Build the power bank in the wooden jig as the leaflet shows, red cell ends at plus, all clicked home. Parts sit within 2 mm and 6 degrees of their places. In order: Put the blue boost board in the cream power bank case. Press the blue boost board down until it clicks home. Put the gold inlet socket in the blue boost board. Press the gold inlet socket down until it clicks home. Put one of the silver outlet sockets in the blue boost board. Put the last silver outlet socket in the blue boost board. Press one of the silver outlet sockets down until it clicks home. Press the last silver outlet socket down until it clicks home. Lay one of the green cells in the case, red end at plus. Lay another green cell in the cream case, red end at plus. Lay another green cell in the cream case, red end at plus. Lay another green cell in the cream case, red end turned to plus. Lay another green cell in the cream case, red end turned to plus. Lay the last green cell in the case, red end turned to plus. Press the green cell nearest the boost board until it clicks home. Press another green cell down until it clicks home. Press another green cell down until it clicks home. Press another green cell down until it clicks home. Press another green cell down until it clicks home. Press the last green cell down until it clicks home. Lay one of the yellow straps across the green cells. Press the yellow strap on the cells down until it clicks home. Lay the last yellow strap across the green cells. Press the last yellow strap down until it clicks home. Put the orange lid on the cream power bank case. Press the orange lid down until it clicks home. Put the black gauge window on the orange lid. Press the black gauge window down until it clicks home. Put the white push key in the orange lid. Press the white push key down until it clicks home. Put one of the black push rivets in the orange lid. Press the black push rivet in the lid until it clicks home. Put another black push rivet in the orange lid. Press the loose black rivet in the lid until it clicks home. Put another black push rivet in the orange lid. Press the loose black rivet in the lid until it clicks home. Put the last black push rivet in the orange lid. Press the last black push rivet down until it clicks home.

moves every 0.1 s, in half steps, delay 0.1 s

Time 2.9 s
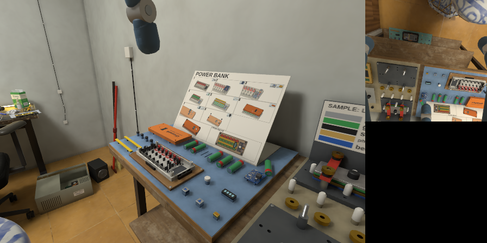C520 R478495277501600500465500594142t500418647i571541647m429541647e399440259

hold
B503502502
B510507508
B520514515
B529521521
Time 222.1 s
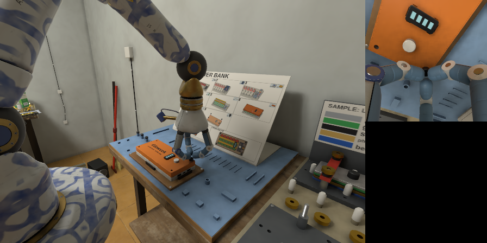C520 R504566367501600501576499565005t500490632i509505632m491505633e442452354

R500502500t500504500i496498500m504497500
R500508500t500504500i496498500m504497500
R500514500t500504497i494496495m506496495
R500516500t500503498i496498497m504498497
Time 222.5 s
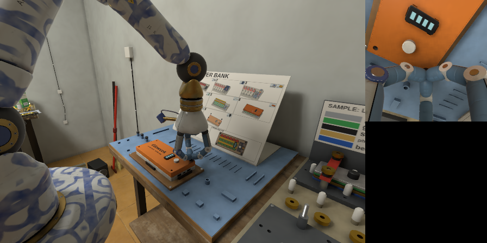C520 R504567367501600501576499565000t500493633i507504633m493504633e443453354

R500522500t500507496i491495493m509495493
Rt500515489i480489482m520489482
Rt500522481i472484468m528484468
R498516499t500522479i470483465m529484465
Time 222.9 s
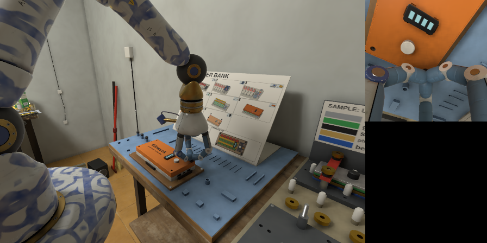C520 R504568367501600501576499565000t500495630i506504631m494504631e443453355

Rt500522480i472483466m528483466
R498514499t500521481i472483467m528484467
R498502499t500515487i478487477m522487477
R496490505t500504497i491494493m509494493
R477484527t500493502i505502501m495502501
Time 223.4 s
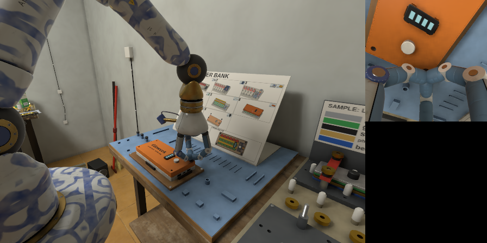C520 R504568368501600501576499565000t500494631i505503631m494503631e442453354

R455484552t500495502i504502502m497502502e461494509
R435496576498498499500t500492502i507504501m493504501e450500519
R424504593t500497501i503502501m497502501e448506523
R417506599t500494500i506503500m494503500e450510524
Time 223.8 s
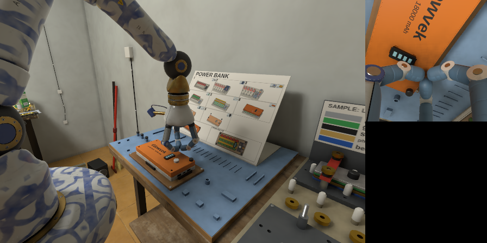C520 R491566383501600500576499566009t500487633i511506633m489506632e433452357

R417506599t500498500i502501500m498501500e451514526
R417506599t500494500i505503500m495503500e452518529
R417506599e454522530
R422506592e458524530
